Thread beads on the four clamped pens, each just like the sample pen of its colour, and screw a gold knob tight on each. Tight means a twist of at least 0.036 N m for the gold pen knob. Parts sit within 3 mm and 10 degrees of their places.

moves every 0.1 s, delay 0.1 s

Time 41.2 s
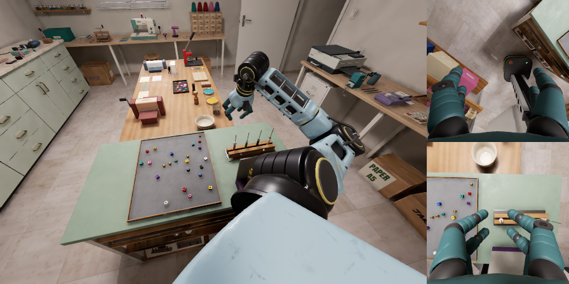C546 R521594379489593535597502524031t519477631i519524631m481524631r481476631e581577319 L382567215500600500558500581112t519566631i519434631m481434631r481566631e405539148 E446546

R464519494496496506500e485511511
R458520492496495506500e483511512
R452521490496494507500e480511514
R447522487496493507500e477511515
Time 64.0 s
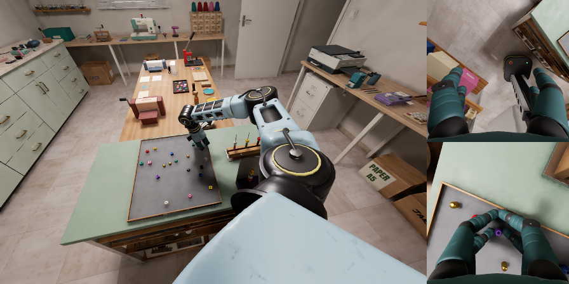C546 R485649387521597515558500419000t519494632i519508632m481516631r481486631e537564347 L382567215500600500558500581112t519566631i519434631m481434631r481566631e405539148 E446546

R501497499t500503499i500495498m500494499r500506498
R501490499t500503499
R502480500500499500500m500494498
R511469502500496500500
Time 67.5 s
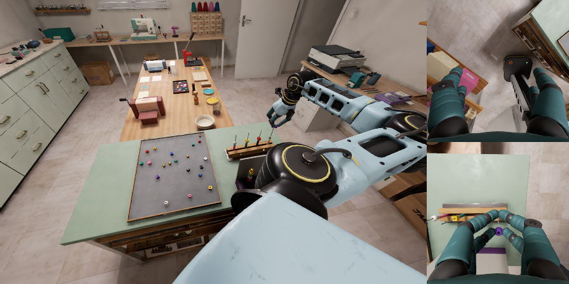C546 R570612389494597525597500523000t519495631i519508630m481515631r481488631e595556301 L381567215500600500558500581112t519566631i519434631m481434631r481566631e404539148 E446546

R499504504
R500504501
R500504499
R500506498
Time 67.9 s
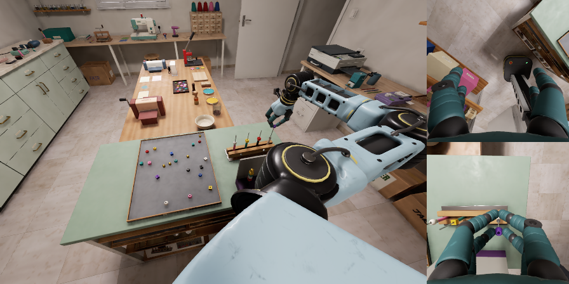C546 R569613390494597525597500523000t519495631i519508630m481515631r481488631e594556303 L381567215500600500558500581112t519566631i519434631m481434631r481566631e404539148 E446546

R500508498
R500514499
R500519499
R501522499e499506502
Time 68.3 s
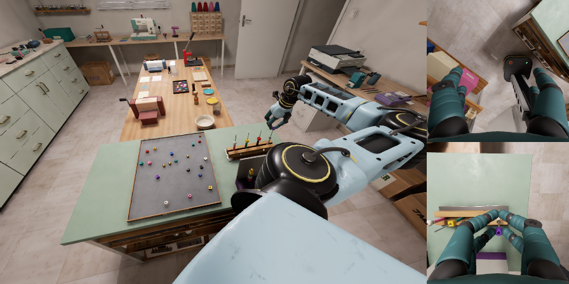C546 R569617390494597525597500523000t519495631i519508630m481515631r481488631e594556303 L381567215500600500558500581112t519566631i519434631m481434631r481566631e404539148 E446546

R501523499e499507502
R501523499e499506502
R500522499e499504502
R500517499e499503502
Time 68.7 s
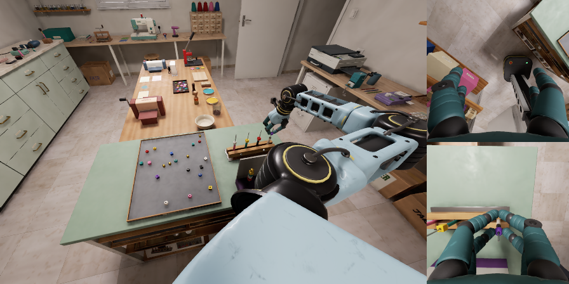C546 R569625390494597525597500523000t519495631i519508630m481515631r481488631e594558304 L381566215500600500558500581112t519566631i519434631m481434631r481566631e404539148 E446546

R500511498e499504502
R500505499e500502499
hold
R501500499
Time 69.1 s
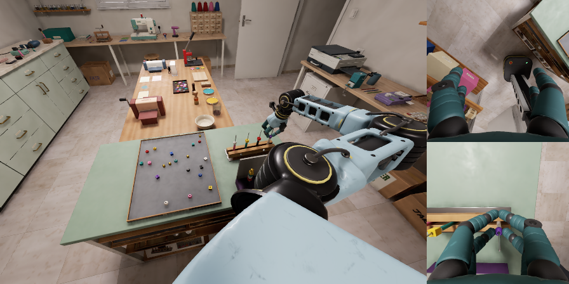C546 R569630390494597525597500523000t519495631i519508630m481515631r481488631e593559305 L381567215500600500558500581112t519566631i519434631m481434631r481566631e404539148 E446546

hold
hold
hold
hold
hold
R501500499
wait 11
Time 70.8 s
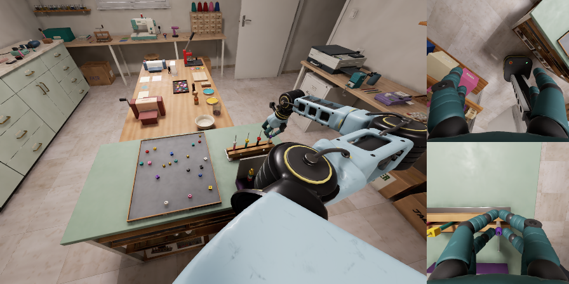C546 R569630390494597525597500523000t519495631i519508630m481515631r481488631e593559305 L381567215500600500558500581112t519566631i519434631m481434631r481566631e404539148 E446546

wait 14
R501499499t500501499
R501497499t500498500i500500499m500497499r500502499
R501490499t500489501i500509501m500503500r500495500
R500480499t500482501i500516501m500508500r500489500
R500466499t500484500i500515501m500509500r500489500
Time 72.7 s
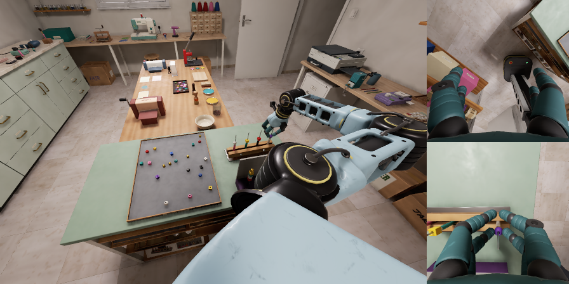C546 R570628390494597525597500523008t519488631i519512630m481516631r481486631e594559305 L381567215500600500558500581112t519566631i519434631m481434631r481566631e404539148 E446546

R498456498m500506500e502492496
R491452495500499500500t500497500e502495495
R480456489500498500500r500499500
R460473481501496500500t500501500i500499500
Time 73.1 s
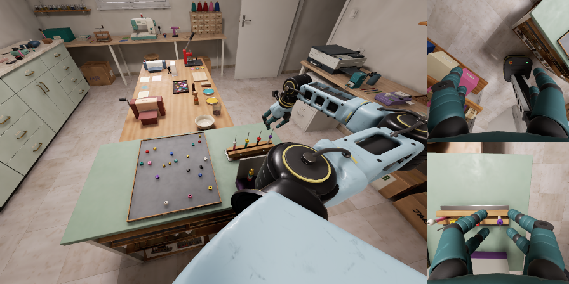C546 R568614389494597525597500524033t519475631i519524631m481523631r481476631e594557303 L381567215500600500558500581112t519566631i519434631m481434631r481566631e404540148 E446546

R442492473501495500500i500499500
R430505468502494501500e498500503
R426510466502493501500e497501508
R425512466501493502500e493501517
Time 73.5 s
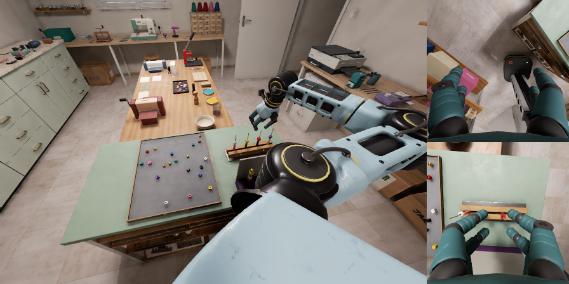C546 R548610381493596527596499529031t519476631i519523631m481524631r481476631e595555302 L381567215500600500558500581112t519566631i519434631m481434631r481566631e404539148 E446546

R425513466501493502500e489499526
R424514468501493502500e485500534
R424515469501492502500e479501541
R424516469501492502500e471502547
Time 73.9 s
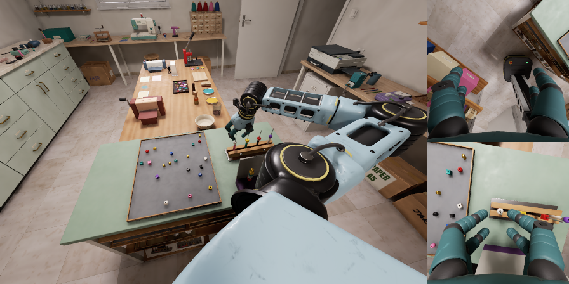C546 R522614370490595528593499537031t519476631i519523631m481524631r481476631e591554310 L381566215500600500558500581112t519566631i519434631m481434631r481566631e404539148 E446546

R425516470501493502500 Le501497499
R424516471502493502500
R424517472502493502500
R424518473502493502500
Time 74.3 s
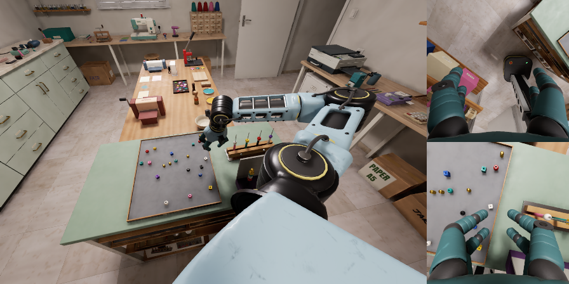C546 R495620360486595529590499544031t519476631i519523631m481524631r481476631e579555327 L382567215500600500558500581112t519566631i519434631m481434631r481566631e405539148 E446546

R424519474501493502500
R424520475501493502500e424507536
R424520477502493502500
R424520479502493502500
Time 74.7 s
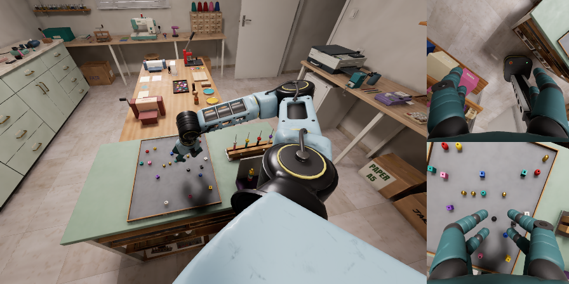C546 R469628352483594529586500551031t519476631i519523631m481524631r481476631e556558343 L382567215500600500558500581112t519566631i519434631m481434631r481566631e405539148 E446546

R425522480502493502500
R431524482502494503500
R441526484502494503500
R459525489
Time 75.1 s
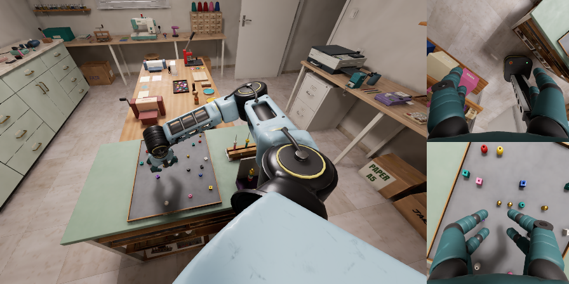C546 R444636346480593530582499558031t519476631i519523631m481524631r481476631e528561348 L382567215500600500558500581112t519566631i519434631m481434631r481566631e405539148 E446546

R477522494
R491515497
hold
R500502500
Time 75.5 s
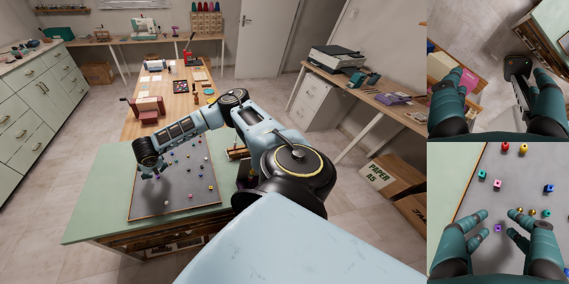C546 R435643343478593530580500560031t519476631i519523631m481524631r481476631e517566346 L382567215500600500558500581112t519566631i519434631m481434631r481566631e405539148 E446546

hold
hold
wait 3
R502500501
hold
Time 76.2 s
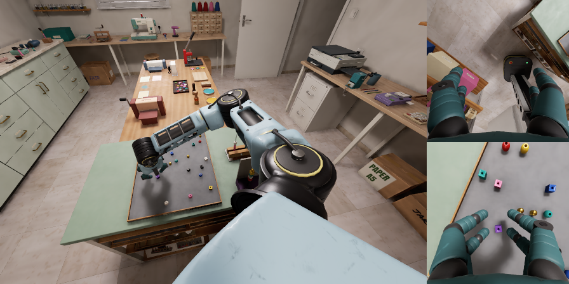C546 R435643344477593530580500560031t519476631i519523631m481524631r481476631e517566346 L382567215500600500558500581112t519566631i519434631m481434631r481566631e405539148 E446546

hold
hold
R501507500t500505500i500495500m500495500r500506500
R501513500
R501514500t500505500i500495500m500495500r500506500
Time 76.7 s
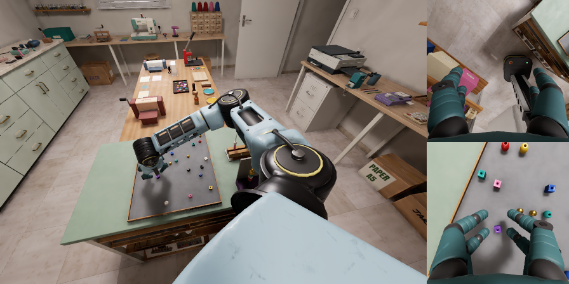C546 R435644344477593530580500560029t519478631i519522631m481523631r481477631e517566346 L382567215500600500558500581112t519566631i519434631m481434631r481566631e405539148 E446546

R501510499t500505500i500495500m500495500r500506500
R501506499t500505500i500495500m500495500r500506500
Rt500505500i500495500m500495500r500506500
Rt500505500i500495500m500495500r500506500
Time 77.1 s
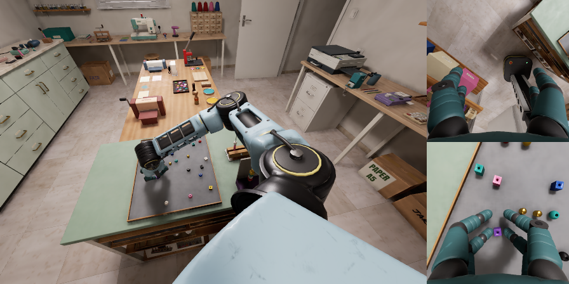C546 R435648344478593530580500560016t519484631i519516631m481516631r481485631e516568345 L382567215500600500558500581112t519566631i519434631m481434631r481566631e405539148 E446546

Rt500505500i500495500m500499500r500501500
Rt500505500i500495500m500501500
Rt500505500i500495500
Rt500505500i500495500
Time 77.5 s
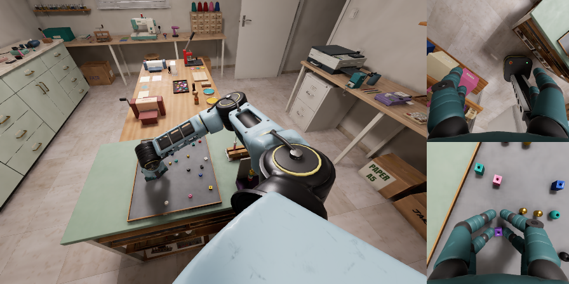C546 R435648344477593530580500560004t519491631i519510631m481515632r481487632e516568346 L382567215500600500558500581112t519566631i519434631m481434631r481566631e405539148 E446546

Rt500502500i500497500m500498499r500502499
Rt500502499i500496498m500493498r500507498
Rt500506497i500490495m500488496r500513495
Rt500509495i500485492m500483493r500518492
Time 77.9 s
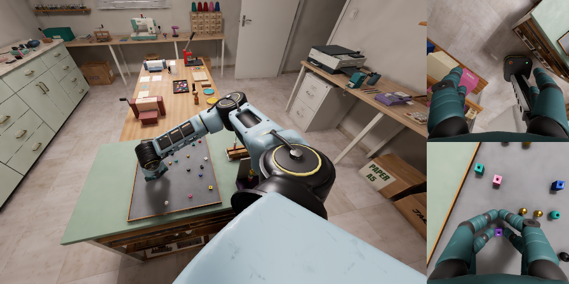C546 R435648344477593530580500560000t519494631i519507631m481515631r481488631e516568345 L382567215500600500558500581112t519566631i519434631m481434631r481566631e405539148 E446546

Rt500503498i500495497m500492497r500508497
R501496500t500501499i500498498m500495498r500505498
R501489500t500500499i500498499
R504480502e505488503
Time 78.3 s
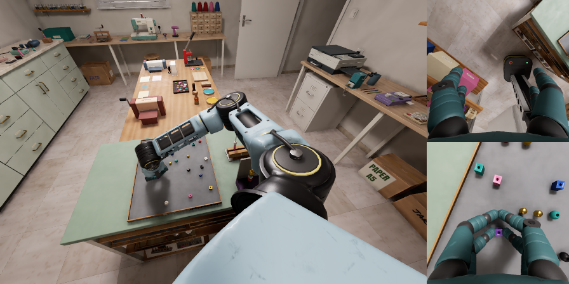C546 R435648344477593530580500560000t519494630i519507630m481515631r481489631e516568345 L382567215500600500558500581112t519566631i519434631m481434631r481566631e405539148 E446546

R515471505500501500500
R530467510500503500500
R548468516500506500500t500502500i500497499
R561472521500508500500
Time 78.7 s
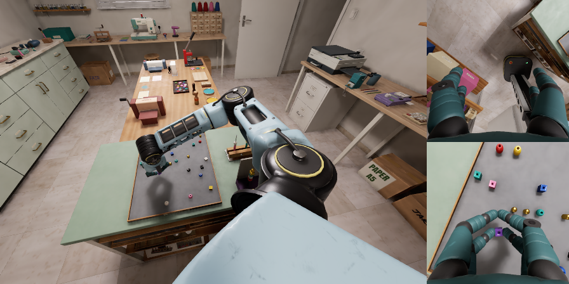C546 R439640345477593530581500559000t519493630i519507630m481515631r481488631e522564347 L382567215500600500558500581112t519566631i519434631m481434631r481566631e406539148 E446546

R568475524500509499500
R570476525499510499500
R571476525499510499500t500502499
R571476524500510499500
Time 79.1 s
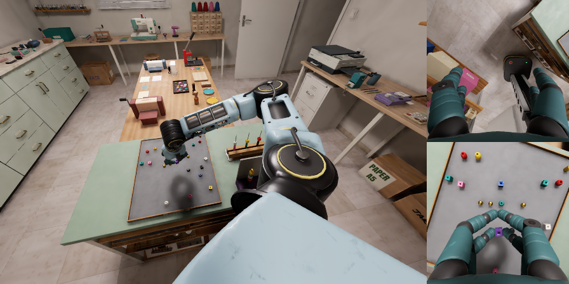C546 R461630353480593532586501551000t519493631i519507630m481515631r481488631e545559347 L382567215500600500558500581112t519566631i519434631m481434631r481566631e405539147 E446546

R571476524500510499500
R571476524500510499500
R571476525500510499500e557497457
R571476524500509499500e551499455
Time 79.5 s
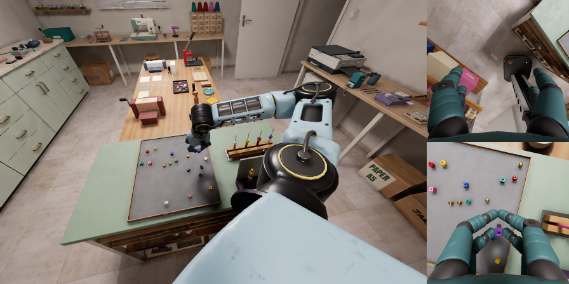C546 R485622362484593534591501540000t519494630i519507630m481515631r481488631e569556336 L382567215500600500558500581112t519566631i519434631m481434631r481566631e405539148 E446546

R571476524500509499500e545502453
R569477523500509499500e538502454
R563480521500509499500e529502460
R553485518500508499500e520500469
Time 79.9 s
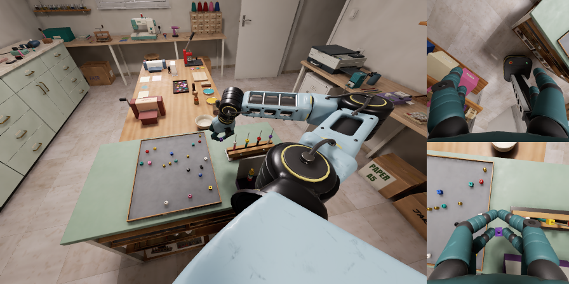C546 R509613371488593535595501531000t519494630i519507630m481515631r481488631e586556320 L382567215500600500558500581112t519566631i519434631m481434631r481566631e405539148 E446546

R539494513e513500478
R525501508500503499500
R513503504
hold
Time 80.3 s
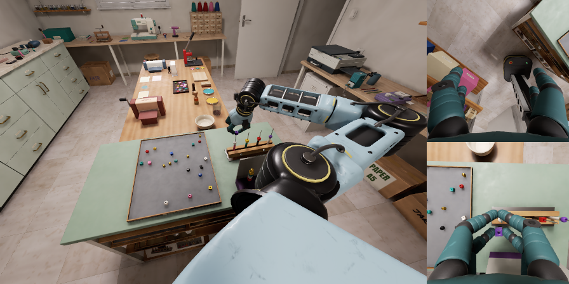C546 R524610376491593536597500524000t519494630i519507630m481515631r481488631e591556311 L381567215500600500558500581112t519566631i519434631m481434631r481566631e404539148 E446546

hold
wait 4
R500499498
hold
hold
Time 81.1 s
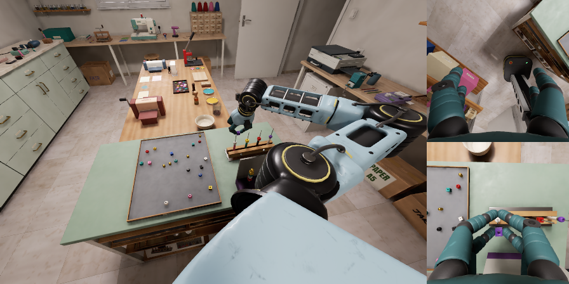C546 R525611376491593536597500523000t519494630i519507630m481515631r481488631e591556311 L382567215500600500558500581112t519566631i519434631m481434631r481566631e405539148 E446546

hold
R498501505
R497503510
R497504510
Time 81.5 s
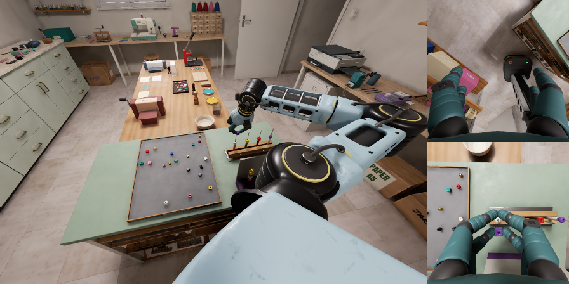C546 R525611377491593536597500523000t519494630i519507630m481515631r481488631e591556311 L382567215500600500558500581112t519566631i519434631m481434631r481566631e404539148 E446546

R499504505
R500504501
R501504499
R501506499
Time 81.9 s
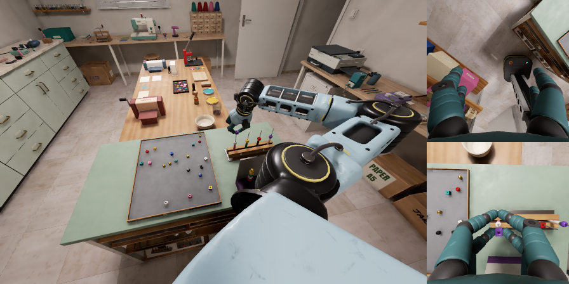C546 R524613379491593536597500523000t519494630i519507630m481515631r481488631e590556313 L382567215500600500558500581112t519566631i519434631m481434631r481566631e405539148 E446546

R500509499
R500515499
R500520499
R501524499e498502502
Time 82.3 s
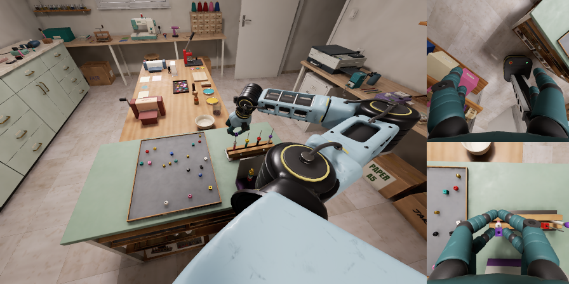C546 R524617379491593536597500523000t519494630i519507630m481515631r481488631e590556314 L382567215500600500558500581112t519566631i519434631m481434631r481566631e405539148 E446546

R501524499e498503503
R501519499
R501512499
R500506498
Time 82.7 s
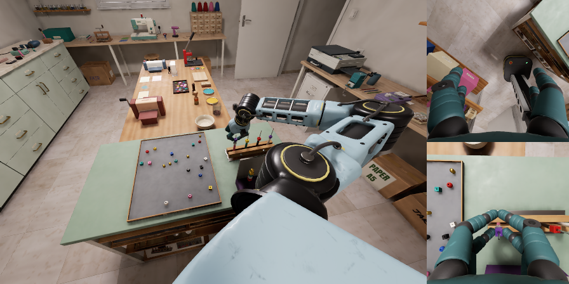C546 R524625379492593536597500523000t519494630i519507630m481515631r481488631e589556315 L382567215500600500558500581112t519566631i519434631m481434631r481566631e405539148 E446546

hold
hold
hold
R501498500r500505498
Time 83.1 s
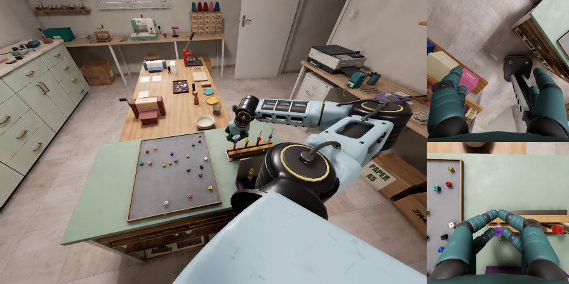C546 R524626379491593536597500523000t519494630i519507630m481515631r481488631e589556315 L382567215500600500558500581112t519566631i519434631m481434631r481566631e405539148 E446546

R501497500t500497500i500502500m500498499r500501499
R501491499t500488501i500512501m500505500r500493500
R501483499t500483501i500517501m500510500r500487500
R500470499t500485500i500516500m500510500r500488500
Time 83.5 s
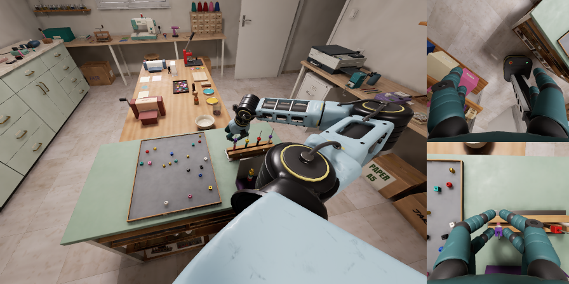C546 R524624379491593536597500523011t519486631i519513631m481517631r481485631e589556315 L382567215500600500558500581112t519566631i519434631m481434631r481566631e405539148 E446546

R498462500500501500500t500492500
R488467505500503500500m500503500e494502510
R475480511500505500500
R460503519500507500500
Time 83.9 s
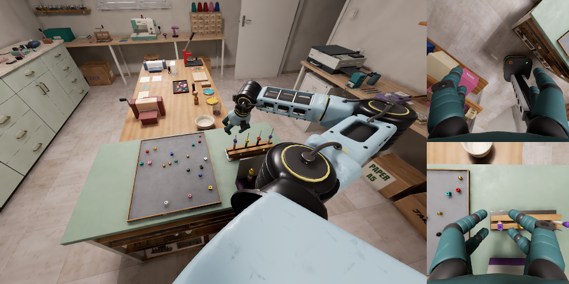C546 R522613380492593536598500521034t519475631i519525631m481525631r481475631e589556315 L381567215500600500558500581112t519566631i519434631m481434631r481566631e404539148 E446546

R450523524500508500500
R445536526500509500500
R443541526501510500500
R443542525501510500500
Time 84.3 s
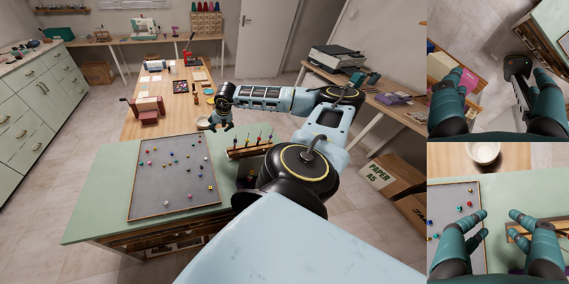C546 R505620389496593536599500512035t519475631i519526631m481525631r481475631e576556331 L382567215500600500558500581112t519566631i519434631m481434631r481566631e405539148 E446546

R445541524501509501500
R452540521502508501500
R461538517502507501500e444509519
R474532511e459508511
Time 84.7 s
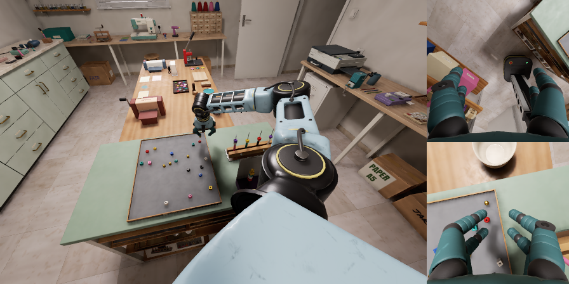C546 R487635397500593536600500500035t519475631i519526631m481525631r481475631e554558344 L382567215500600500558500581112t519566631i519434631m481434631r481566631e405539147 E446546

R485524507
R495515502501501501500
R499507500
hold
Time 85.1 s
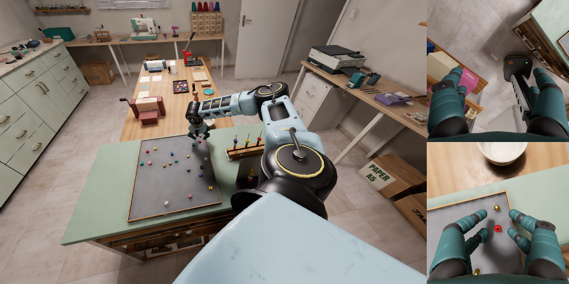C546 R481644400501593537600500497035t519475631i519526631m481525631r481475631e543561347 L382567215500600500558500581112t519566631i519434631m481434631r481566631e405539147 E446546

hold
hold
R500506499t500505500i500496500m500495500r500505500
R500513499
R500514499t500505500i500496500m500495500r500505500
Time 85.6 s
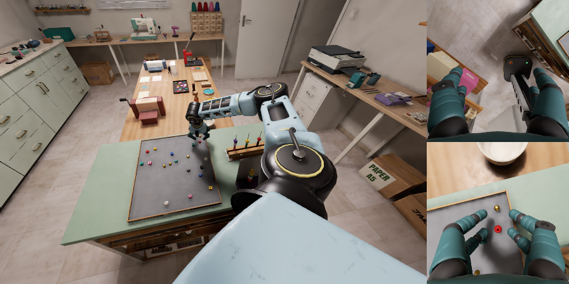C546 R481645400501593537600500497033t519476631i519525631m481524631r481475631e543562347 L382567215500600500558500581112t519566631i519434631m481434631r481566631e405539147 E446546

R501511499t500505500i500496500m500495500r500505500
Rt500505500i500496500m500495500r500505500
Rt500505500i500496500m500495500r500505500
Rt500505500i500496500m500495500r500505500
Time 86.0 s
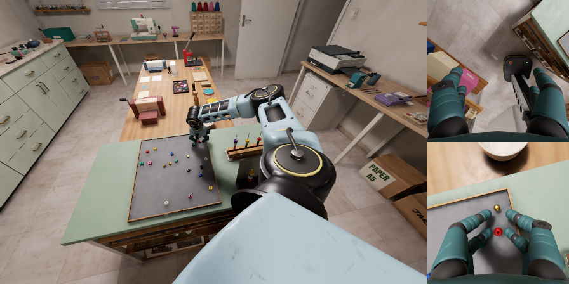C546 R481649400501593537600500497021t519483631i519520631m481518631r481482631e541563347 L382567215500600500558500581112t519566631i519434631m481434631r481566631e405539147 E446546

Rt500505500i500496500m500495500r500505500
Rt500505500i500496500m500495500r500505500
Rt500506500i500496501m500500499r500501500
Rt500506500i500496501m500501500
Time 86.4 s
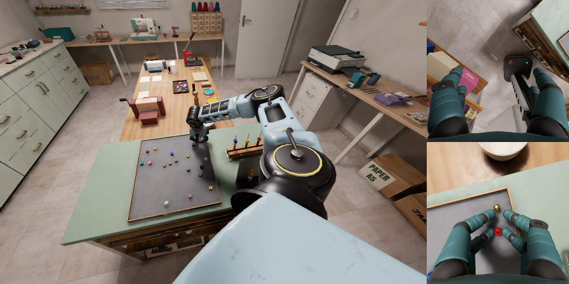C546 R481649400501593537600500497010t519489631i519515631m481514631r481486632e541563347 L382567215500600500558500581112t519566631i519434631m481434631r481566631e405539147 E446546

Rt500505500i500496500r500500499
Ri500494500
Ri500494500m500499500
Ri500495500
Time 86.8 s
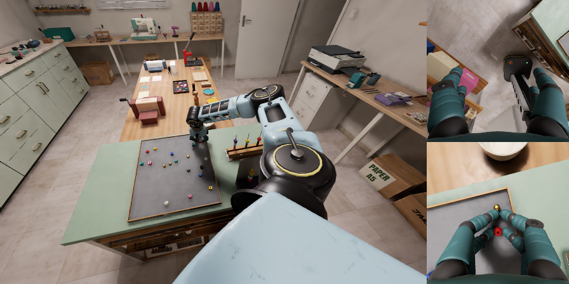C546 R481649400501593537600500497000t519495631i519511631m481515631r481486631e541563347 L382567215500600500558500581112t519566631i519434631m481434631r481566631e405539147 E446546

Rt500502499i500497499m500497499r500502499
Rt500505498i500495497m500494498r500506498
hold
R501498499
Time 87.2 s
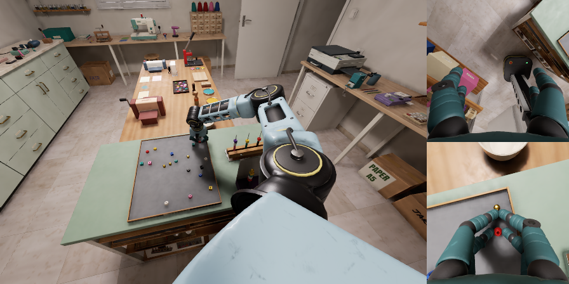C546 R481649400501593537600500497000t519496631i519508632m481514631r481486631e541563347 L382567215500600500558500581112t519566631i519434631m481434631r481566631e405539147 E446546

R501493499
R501485499
R507474497500499500500i500494498
R516465494500498500500i500495498
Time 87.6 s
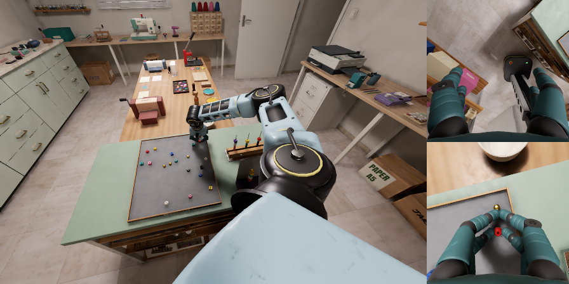C546 R481647400501593537600500497000t519496631i519509631m481514631r481487631e542562347 L382567215500600500558500581112t519566631i519434631m481434631r481566631e405539147 E446546

R532460489500496499500
R547458484500494500500t500503499
R557459481500493500500
R562460479499493500500
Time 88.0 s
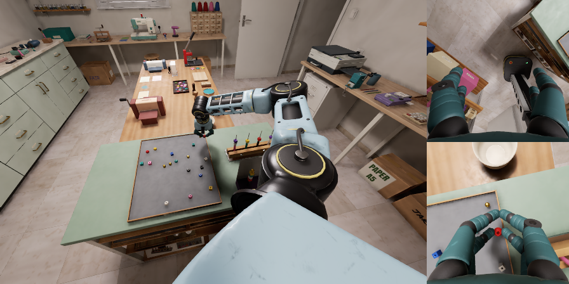C546 R490634397499593538600500501000t519496631i519509631m481514631r481487631e556558343 L382567215500600500558500581112t519566631i519434631m481434631r481566631e405539147 E446546

R564462478499492499500t500502498e561497456
R565463478499492499500e556501451
R565465478499492499500i500496498e553504445
R566466477499492500500
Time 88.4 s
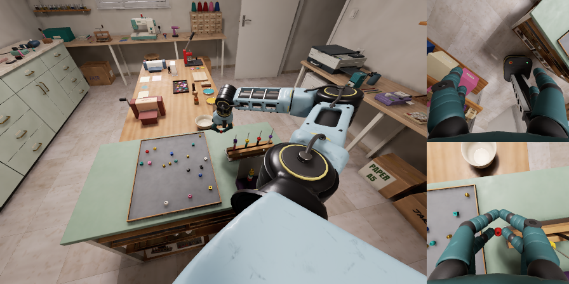C546 R511620390495593538599500511000t519496631i519509631m481514631r481487631e578556329 L382567215500600500558500581112t519566631i519434631m481434631r481566631e405539148 E446546

R563472478499492499500
R557479480500493499500
R544491485500495499500
R529502490499497500500e511504473
